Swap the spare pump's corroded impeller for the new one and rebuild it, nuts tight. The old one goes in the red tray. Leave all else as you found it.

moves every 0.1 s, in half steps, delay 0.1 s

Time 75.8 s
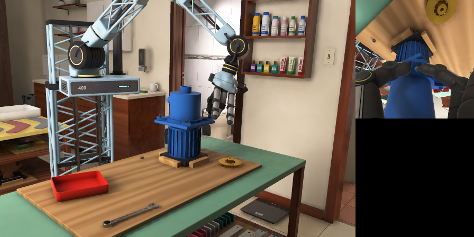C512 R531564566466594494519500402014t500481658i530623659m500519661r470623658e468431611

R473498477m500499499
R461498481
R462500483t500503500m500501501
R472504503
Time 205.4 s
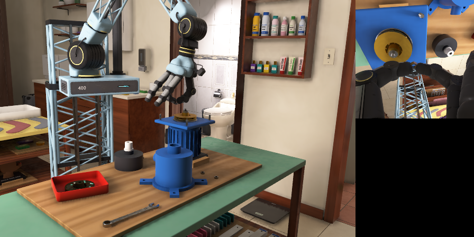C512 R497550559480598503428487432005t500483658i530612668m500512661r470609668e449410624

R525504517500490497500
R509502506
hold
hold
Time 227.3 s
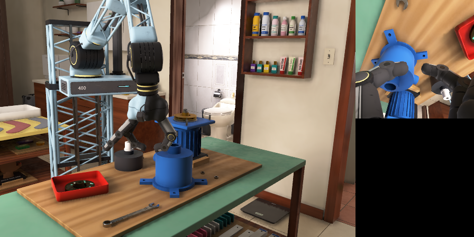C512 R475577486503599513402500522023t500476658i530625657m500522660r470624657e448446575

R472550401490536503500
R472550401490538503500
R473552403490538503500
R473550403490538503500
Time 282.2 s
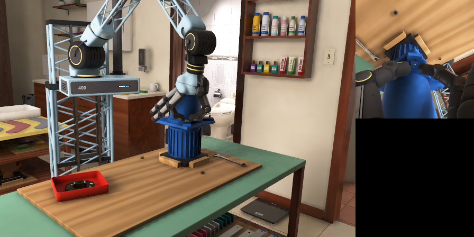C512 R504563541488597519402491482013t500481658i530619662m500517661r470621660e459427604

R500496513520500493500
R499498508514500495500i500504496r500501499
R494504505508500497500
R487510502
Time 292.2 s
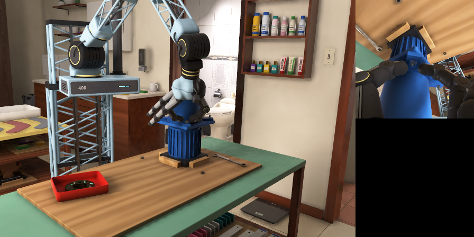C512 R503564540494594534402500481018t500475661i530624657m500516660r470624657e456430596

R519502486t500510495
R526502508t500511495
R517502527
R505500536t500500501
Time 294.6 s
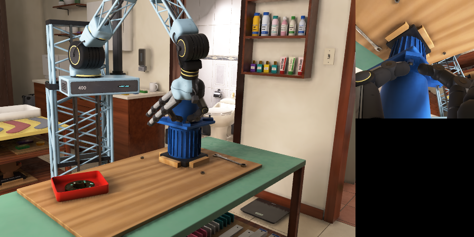C512 R503565541494594534402500481014t500478659i530624657m500516660r470624657e455430595

R524504485t500504499
R529502509
R520502527t500503499
R505500536t500501500m500499500
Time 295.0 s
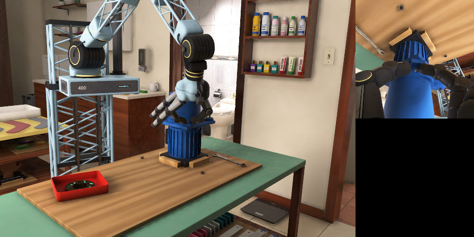C512 R506565538493594534402500481015t500481658i530624657m500519660r470624657e457434593

R504500542t500499500m500497500
R503498538m500496500
R499490526m500495499
R493486510
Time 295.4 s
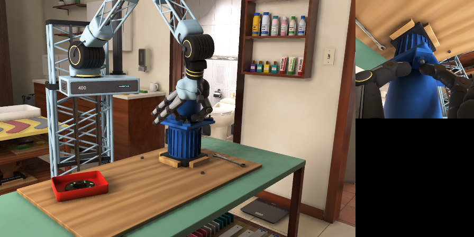C512 R507565546493594534402500481013t500481658i530624657m500518660r470624657e457430597

Rm500499500
Rm500501500
hold
hold
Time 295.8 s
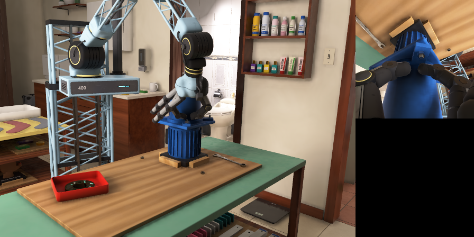C512 R506563546493594534402500481012t500481658i530624657m500516660r470624657e456428599

R482506493
R470514483
R474512472
R492504466
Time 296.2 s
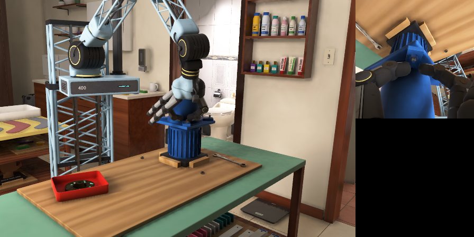C512 R502565544493594534402500481013t500481658i530624657m500517660r470624657e455429597

R500500463
R501502462
R514504475t500503499
R530504497t500505499
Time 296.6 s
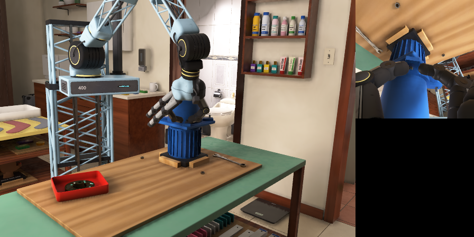C512 R503565538494594534402500481016t500478659i530624657m500517660r470624657e455432594

R527502520
R512500533t500502500
R502500543t500500501
R503500540t500499500m500496500
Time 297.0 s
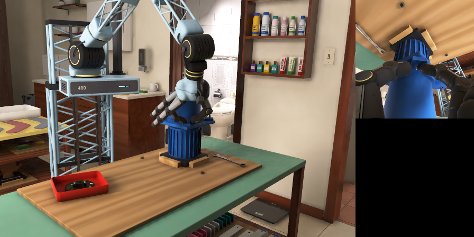C512 R506565541493594534402500481015t500482658i530624657m500520660r470624657e457433595

R487502522
R466502501m500496500
R467500479
R483502468m500500501
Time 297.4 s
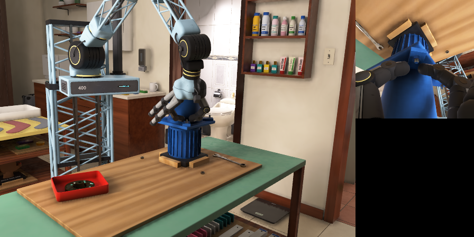C512 R504565545494594534402500481016t500476660i530624657m500516660r470624657e456429597

R490504460t500507497m500501500
R492504459t500508497
R509504476t500510496
R526504495t500511495
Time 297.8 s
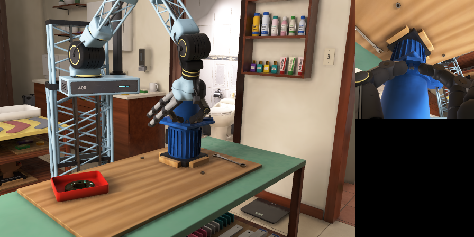C512 R503565538494594534402500481018t500475660i530624657m500516660r470624657e456432594

R523502518t500510495
R511500534t500504498
R502500543t500498501m500499500
R504502542
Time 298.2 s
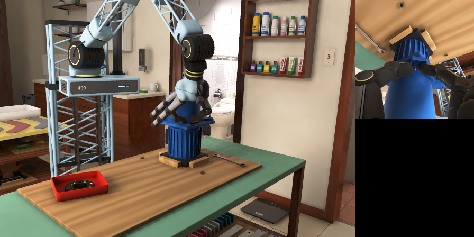C512 R506565541493594534402500481011t500485656i530624657m500520660r470624657e457433595

R488502524t500496502m500496500
R467502502
R467500479
R482502466
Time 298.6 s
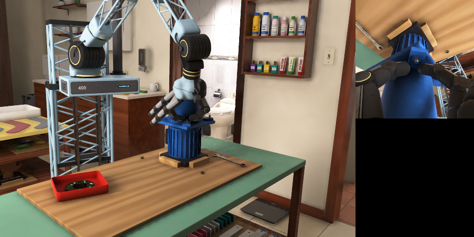C512 R504565545494594534402500481016t500477659i530624657m500516660r470624657e456429598

R489506458t500506498m500501500
R493504460t500508497
R509502476t500510496
R526504495t500511495
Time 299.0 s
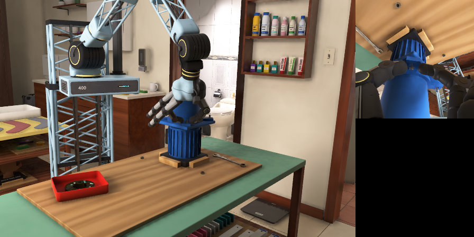C512 R503565538494594534402500481019t500474661i530624657m500517660r470624657e456432594

R523502518t500510495
R512500533t500504498
R504500542t500499500
R504500542t500497502m500497500
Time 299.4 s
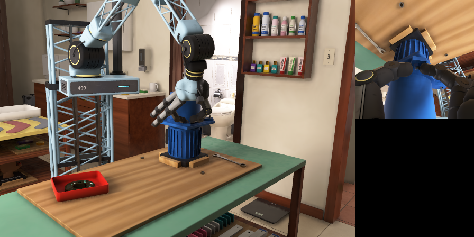C512 R506565541493594534402500481012t500484656i530624657m500520660r470624657e457433595

R504496532
R497488520t500498501m500496499
R494488505m500499500
R494494499t500499500
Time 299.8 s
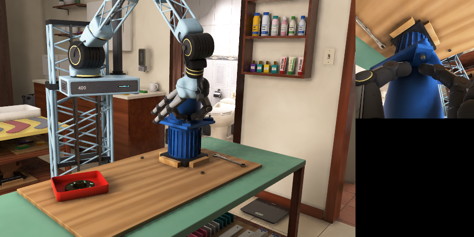C512 R506563547493594534402500481011t500482658i530624657m500516660r470624657e457429599

Rm500501500
hold
R498498501t500498500m500502500
R500486500t500495500m500505500
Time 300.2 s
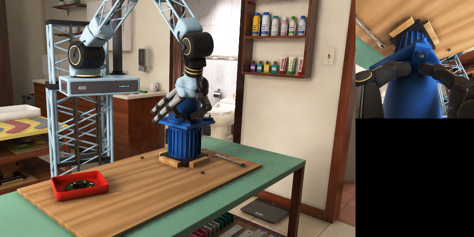C512 R506563546493594534402500481012t500481658i530624657m500517660r470624657e456429599

R502476496500498500500t500495500m500505500
R510476470496492501500
R519490441492486503500
R526516428491482504500
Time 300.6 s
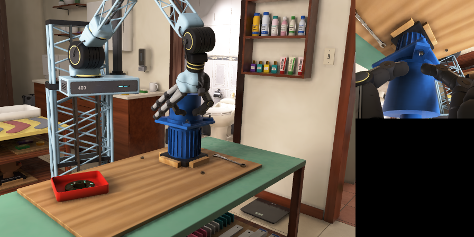C512 R507559542492595532403499478021t500477658i530624657m500522660r470624657e456428599

R527542435488480504500
R527570455487478502500
R525592474487478502500
R524608485486478501500
